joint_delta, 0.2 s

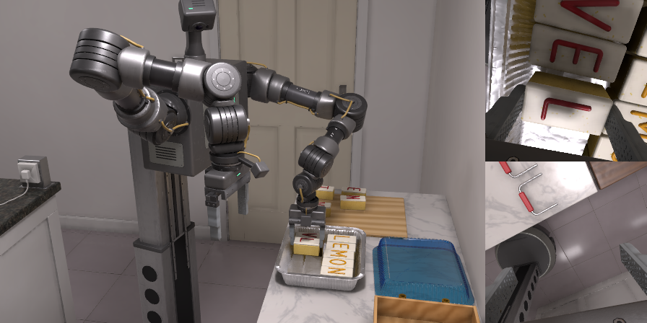R joints -21 128 20 114 -69 29 133, 412 -480 420, 0 0 -100, 0 -100 0, 110. L joints 79 9 -117 110 -66 -19 114, 373 85 71, -1 0 -100, 97 24 -1, 81. Torso joints 912. Base. Camera 910 -1368 932, -43 83 -35, 89 45 -3

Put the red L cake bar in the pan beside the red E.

R500500500501500500500500 L475503490474517482471499 B500500500
